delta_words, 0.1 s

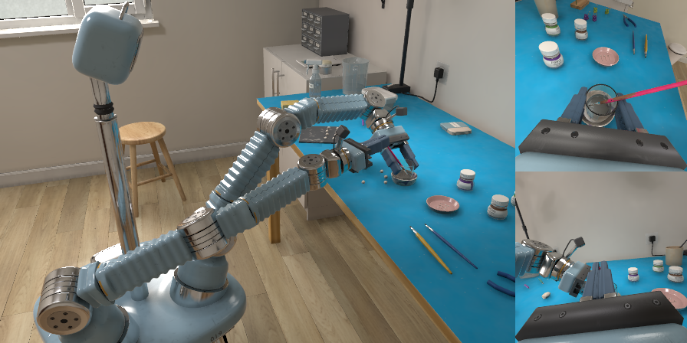R 321 491 1121, 89 -17 42, 42 -3 -91, 2. L 398 585 1152, 32 57 -75, -92 0 -39, 51. Camera 634, -2 45 89, 100 3 0

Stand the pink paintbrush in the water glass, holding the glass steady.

R left 1 tipaway 0 close 2 L right 0 close 8
